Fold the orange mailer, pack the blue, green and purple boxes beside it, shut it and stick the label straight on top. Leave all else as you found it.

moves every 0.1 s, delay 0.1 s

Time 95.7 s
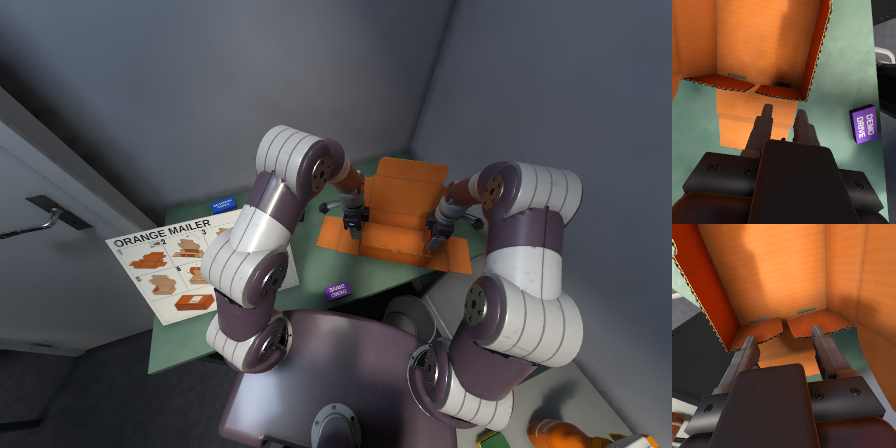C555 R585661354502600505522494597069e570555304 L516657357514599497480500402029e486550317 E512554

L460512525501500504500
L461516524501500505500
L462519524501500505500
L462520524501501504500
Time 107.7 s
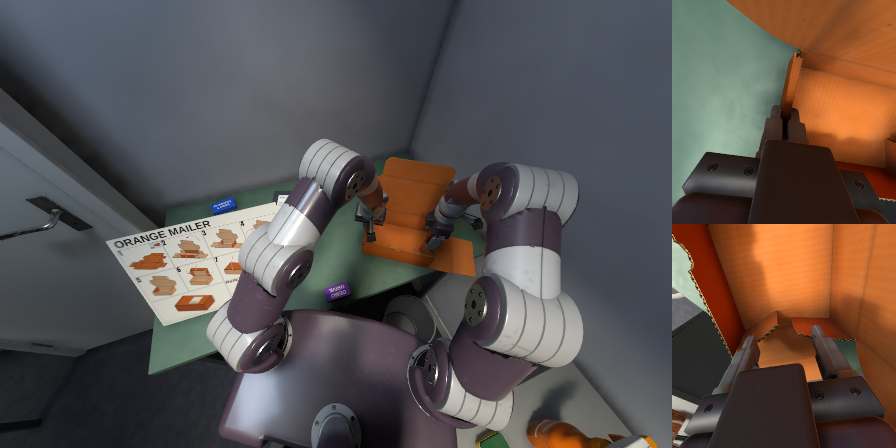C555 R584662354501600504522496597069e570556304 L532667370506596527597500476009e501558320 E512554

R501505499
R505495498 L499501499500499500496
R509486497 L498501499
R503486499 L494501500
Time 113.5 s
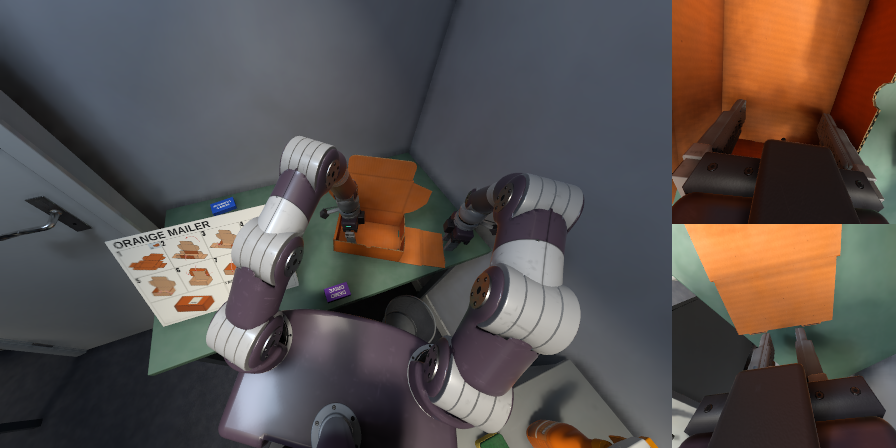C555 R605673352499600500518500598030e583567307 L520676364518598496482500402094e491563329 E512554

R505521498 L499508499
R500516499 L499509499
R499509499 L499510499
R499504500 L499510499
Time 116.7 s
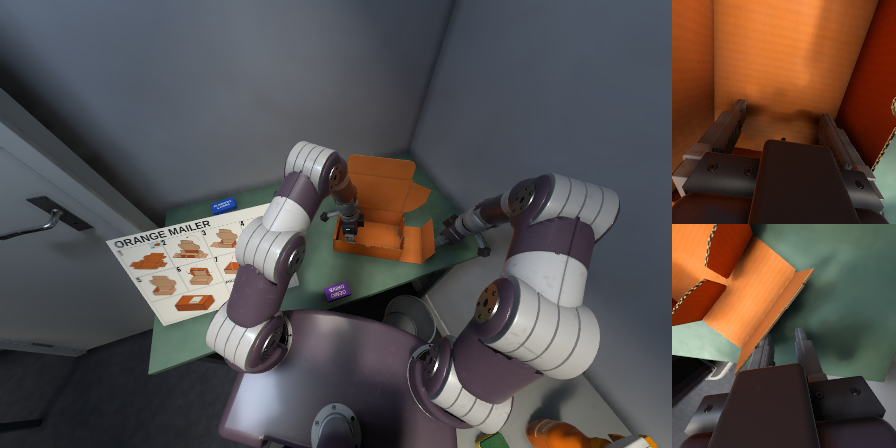C555 R590665355482595524582502557025e580558301 L520680365518598496483499402094e492567332 E512554

R487524503491515511475
R495531502491515509500
R499534500491515507500
R501523500494510504500
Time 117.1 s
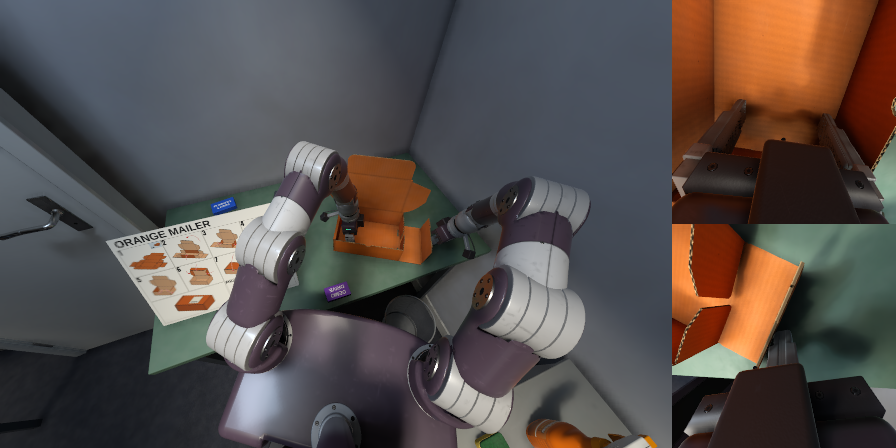C555 R587674356474595517590518539000e582565306 L520680365518598496483499402094e492567332 E512554

R500508500
hold
hold
hold
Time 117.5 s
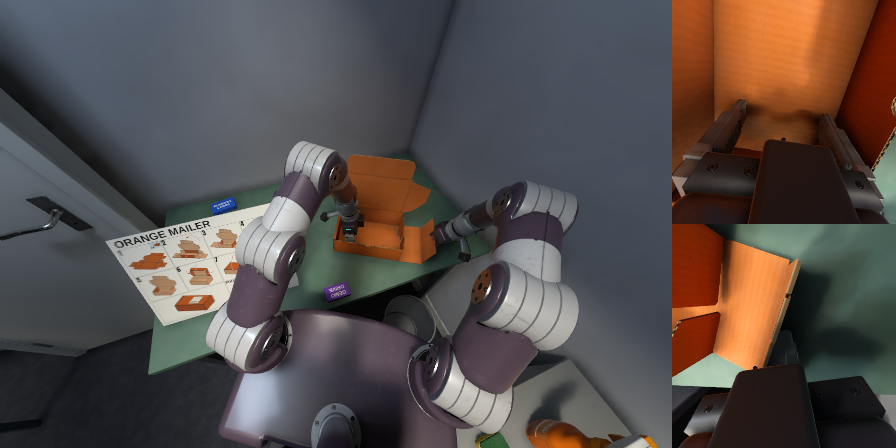C555 R588678356472595515592522533000e584569309 L520680365518598496483499402094e492567332 E512554

R496489501499505502500
R492478501498510504500
R487472503498512505500
R482472504497512506513
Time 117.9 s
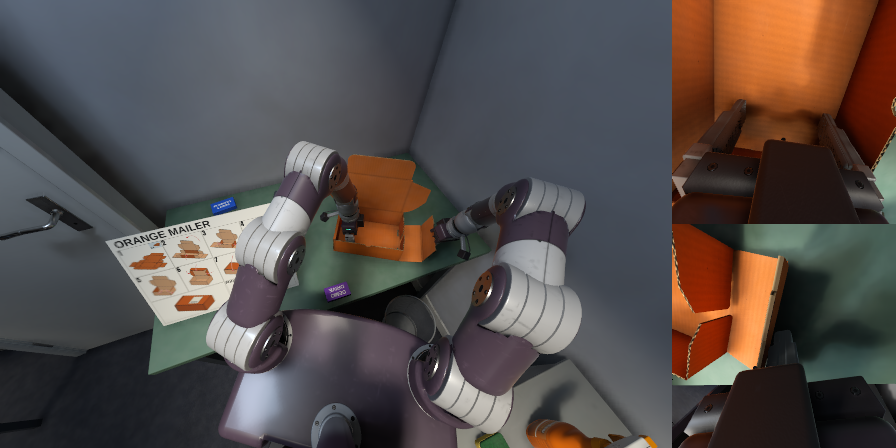C555 R586673356470594516594525524000e583566307 L520680365518598496483499402094e492567332 E512554

R478474504497512506500
R474479504497512506515
R472485505497512506500
R471491505496511506511
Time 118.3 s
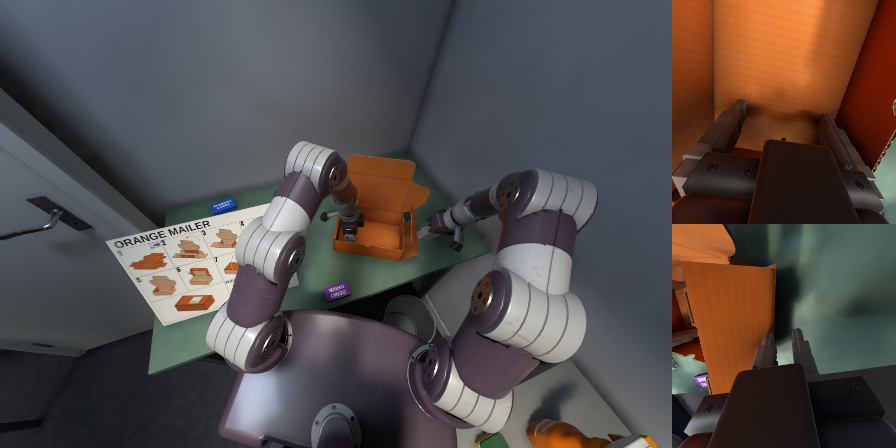C555 R576662358465592519594534504023e577558304 L520680365518598496483499402094e492567332 E512554

R471497506496511506500
R471501506496511506520
R471503509498508502500
R470504511499503499500
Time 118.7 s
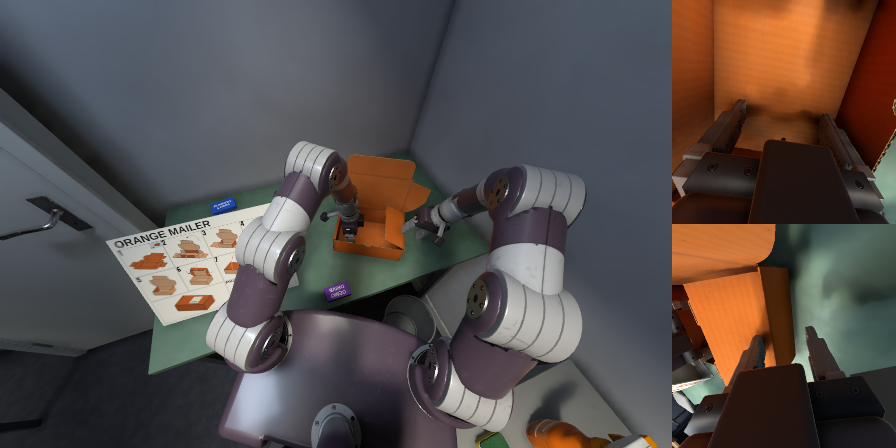C555 R564661361462590520591540489054e572557306 L520680365518598496482499402094e491567332 E512554

R479504509
R491503504500500499500
R499501501
hold
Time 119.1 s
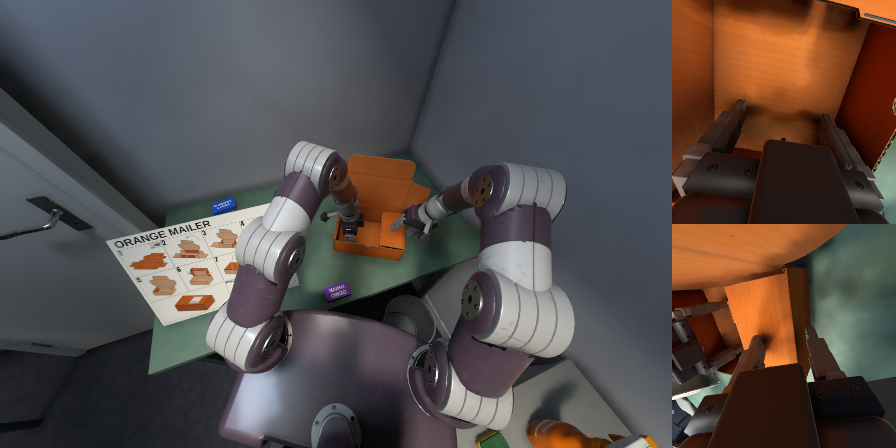C555 R559662362464591520591539489054e569558307 L520680365518598496482499402094e492567332 E512554

hold
R500502501500500498508
R497509504498500492500
R494517508497501485494
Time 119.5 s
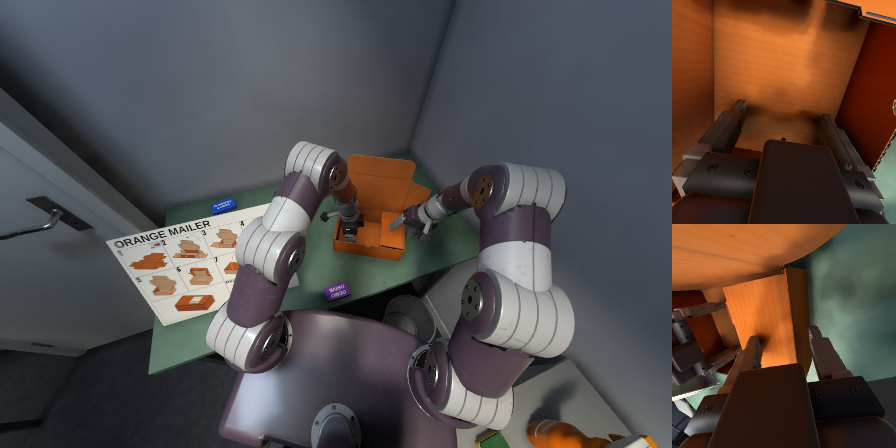C555 R559663363467593518593535488062e567558308 L520680365518598496482499402094e492567332 E512554

R496521509499502482500
R501520508502502482493
R505516507504503482500
R507512507506503482492
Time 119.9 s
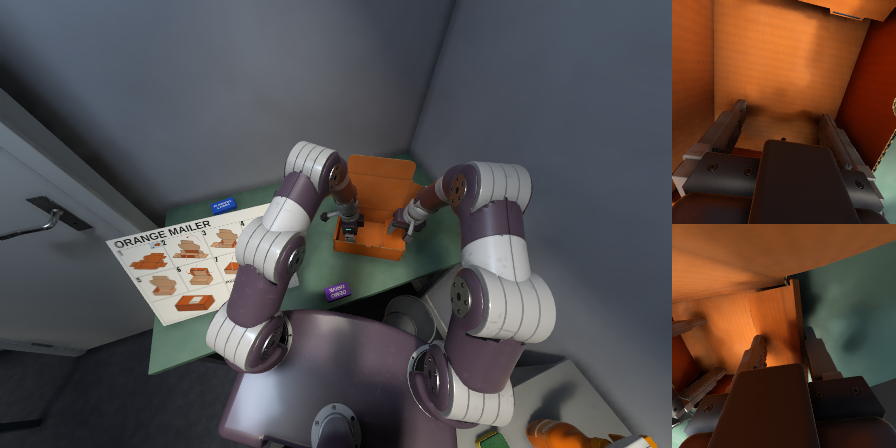C555 R559671366492598520598511485050e560561312 L520680365518598496482499402094e492567332 E512554

R506507507508503485500
R505503506509502489500
R505501505509502492500
R507501506509502492488
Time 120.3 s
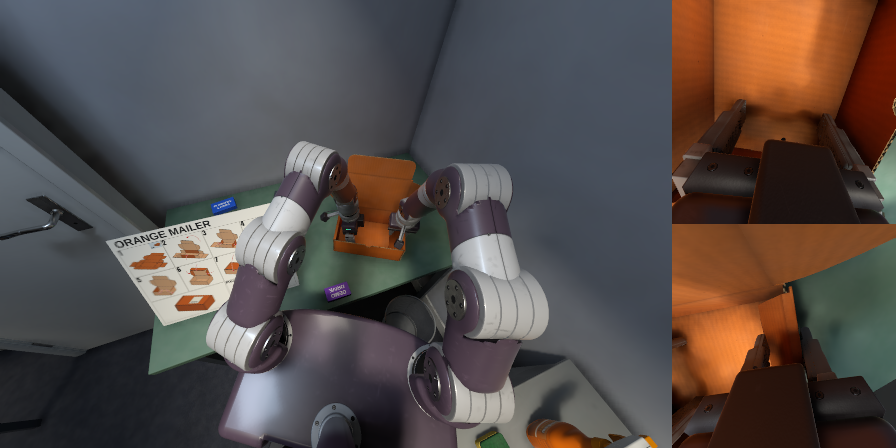C555 R561673368508595530598497483042e556561312 L520680365518598496482499402094e492567332 E512554

R510501508512502492500
R512502509515503492492
R512504507511503494490
R509506504505502495490
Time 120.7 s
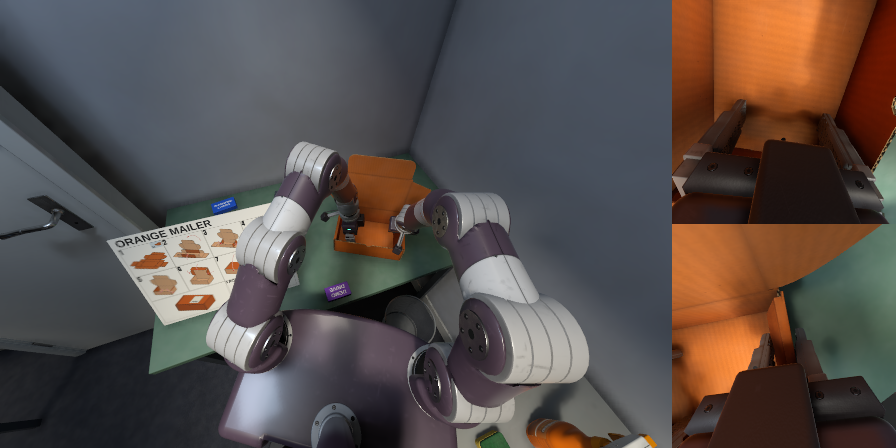C555 R564673371515588546598493480028e555567303 L521680366519598496483499402093e493567332 E512554

R507506503501502496490
R506507503500502496490
hold
R503506503499502497493
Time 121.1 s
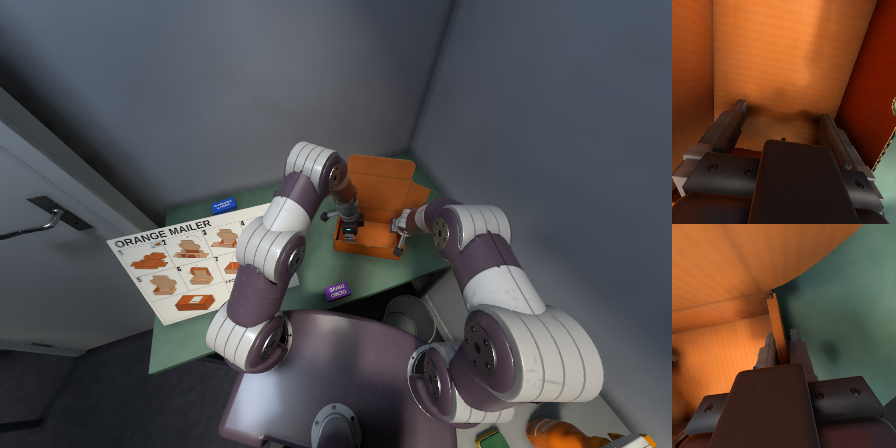C555 R564673371516586548598493480017e555571299 L520680366518598496483499402093e492567332 E512554

R502505503499502497500
R502505503
hold
hold
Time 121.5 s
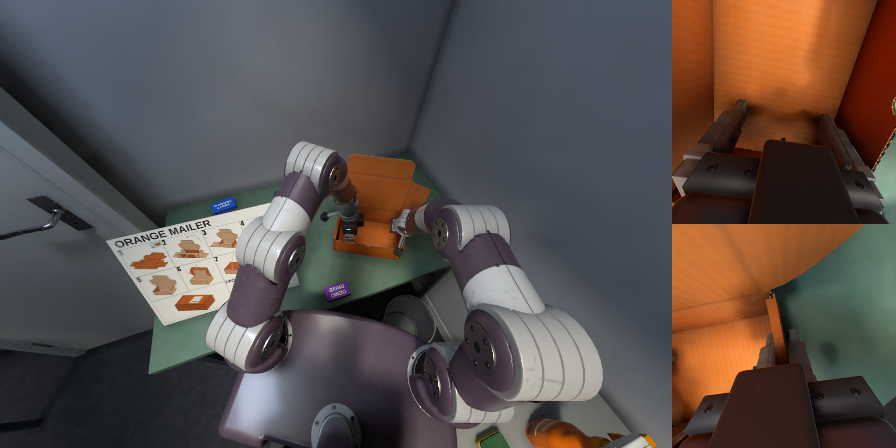C555 R565673371517586548598492480016e555571299 L520680366518598496483499402093e492567332 E512554

R503509503
R504512502
R504515502
R504516502
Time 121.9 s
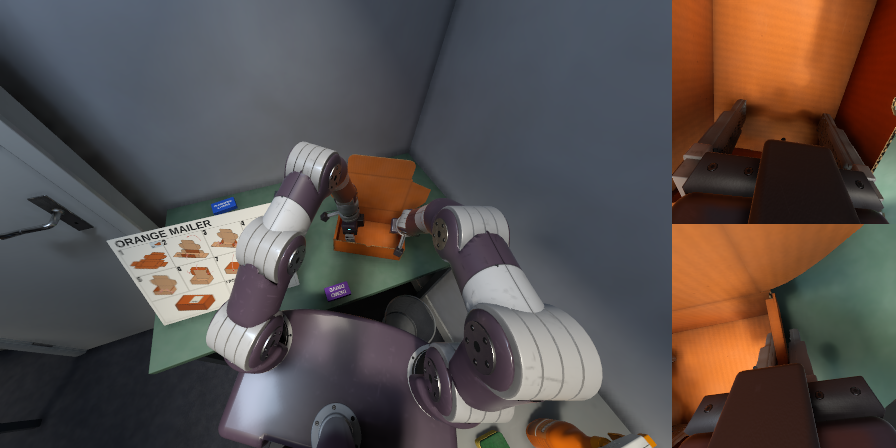C555 R565674372516586548598493480016e555572300 L520680366518598496482499402093e492567333 E512554

R504514501
hold
hold
hold
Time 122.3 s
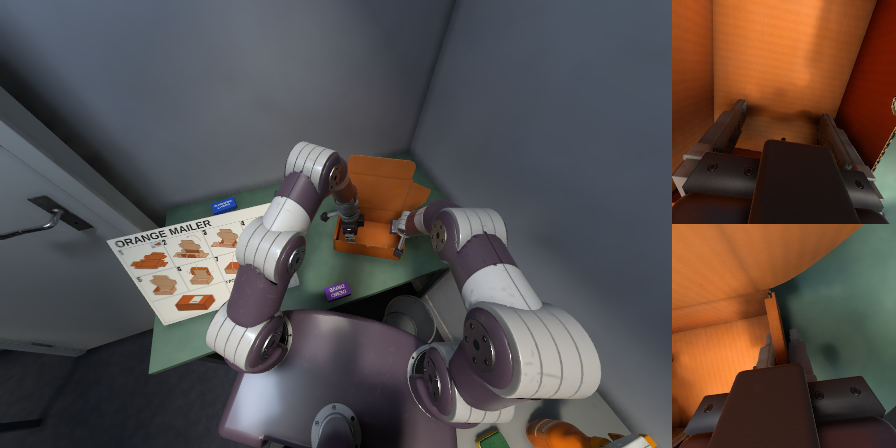C555 R565675372516586548598493480016e555573300 L520680366518598496482499402093e492567332 E512554

R504512500 L500511499
R504513500499502497510 L500513499
R504513500499503497503
R503510501499502497503
R502500501
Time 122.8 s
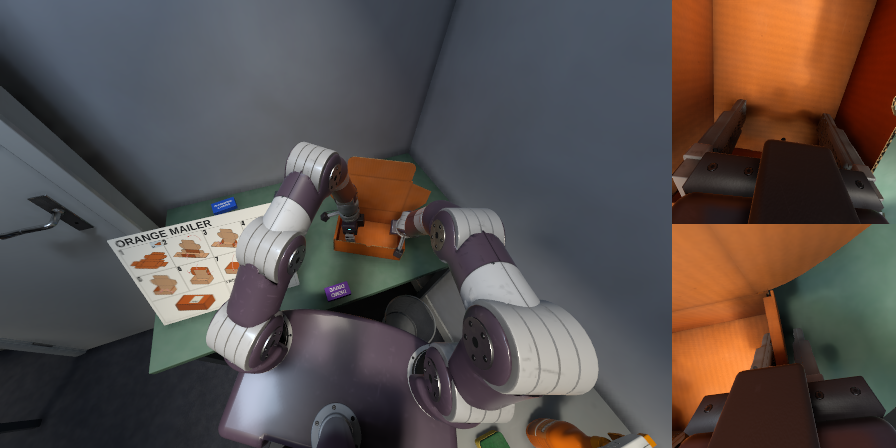C555 R565676372517587547597492479019e555573301 L520680366518598496482499402093e492567333 E512554

R502490502500501499518
R499481499495501500500
R495475494489501501500
R495471489484501501500
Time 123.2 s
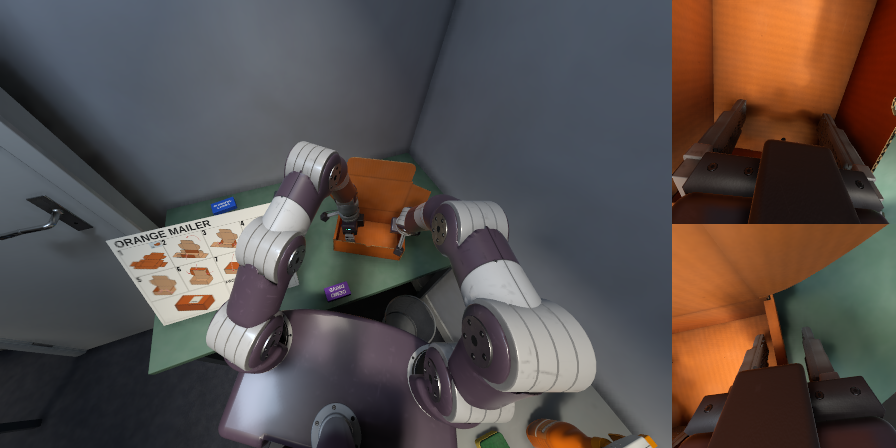C555 R565672371518588543597491479045e554568302 L520680366518598496482499402093e492567332 E512554

R497469488484499502500
R497473491489492502500
R498479495496485502500
R503482498500482501500
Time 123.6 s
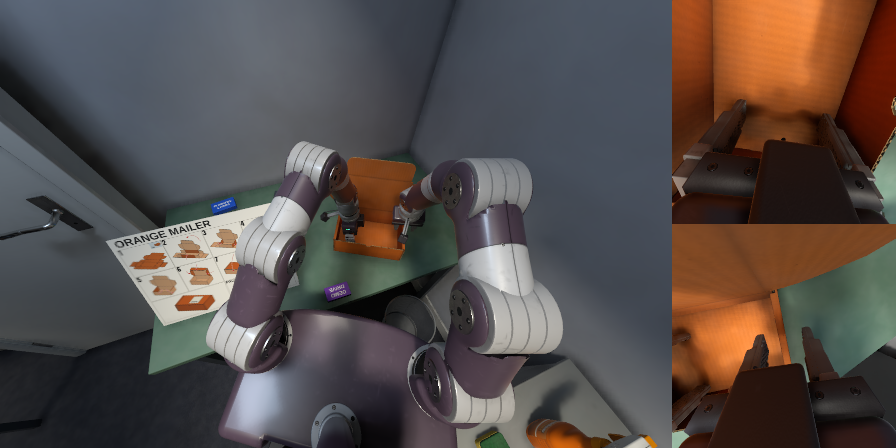C555 R563660366514595527599489488045e555551305 L520680365518598496482499402093e492567332 E512554

R509483498500481501500
R515487499500481502500
R519492500501481502460
R522496501501481501460
